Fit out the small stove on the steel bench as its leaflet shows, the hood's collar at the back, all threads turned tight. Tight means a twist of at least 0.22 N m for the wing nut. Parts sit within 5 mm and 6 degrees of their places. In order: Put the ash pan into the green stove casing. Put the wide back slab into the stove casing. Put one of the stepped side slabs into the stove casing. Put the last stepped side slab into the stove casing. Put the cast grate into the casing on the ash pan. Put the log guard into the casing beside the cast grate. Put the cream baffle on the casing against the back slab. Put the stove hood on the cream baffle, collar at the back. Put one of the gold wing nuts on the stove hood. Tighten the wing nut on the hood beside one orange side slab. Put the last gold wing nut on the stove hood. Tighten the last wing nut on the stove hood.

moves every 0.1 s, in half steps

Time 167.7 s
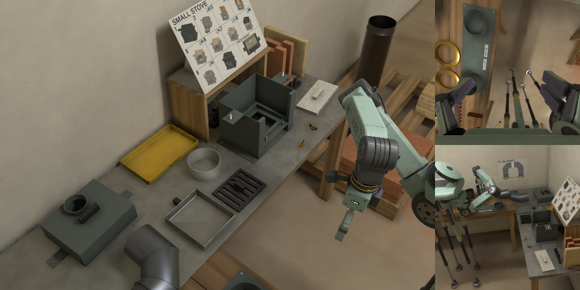C545 R575726407492600501549503587120e596697489

hold
B505501503
B517504509
B533508517
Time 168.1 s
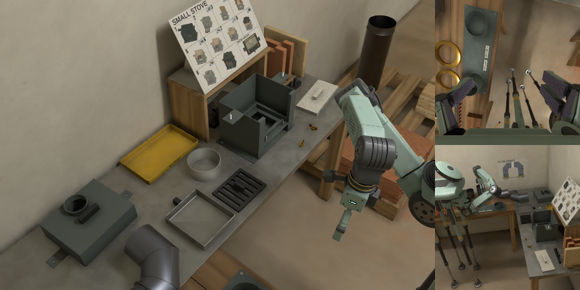C545 R572726407491600501548503588120e593697490

B546512524
B552513527
B551513527
B545511523
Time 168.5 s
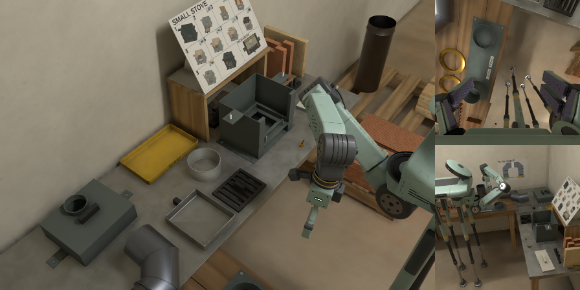C545 R552726410492600500541503591120e568697494

B531508516
B514503508
hold
hold
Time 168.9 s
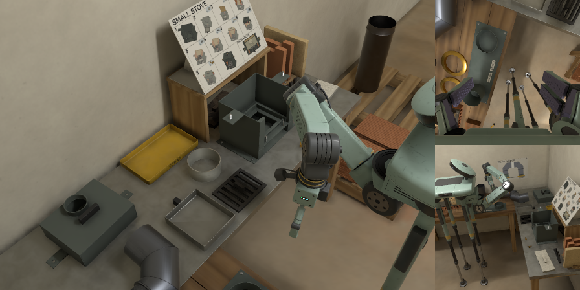C545 R546726411492600500539503592120e558697495

hold
hold
hold
hold
R493506508500504500460
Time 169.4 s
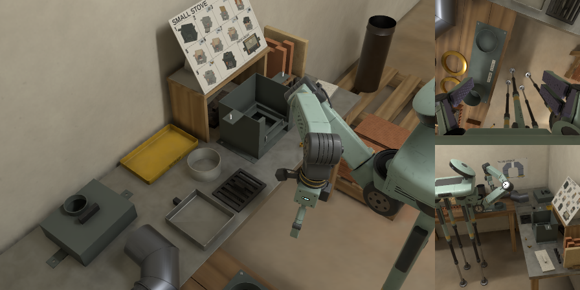C545 R547726411492600500539503592120e559697495

R486514518500510500460
R472526533499522498460
R460536547499530498460
R446546562500538497460e523530545
